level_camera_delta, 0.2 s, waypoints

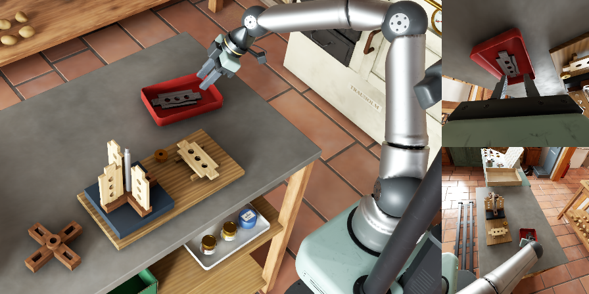R 49 1085 1185, -54 83 -11, 17 -2 -99, 36. Base. Camera 1183, 7 75 66, 100 -9 0

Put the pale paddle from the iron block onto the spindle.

R517490421502536470500 B500501500
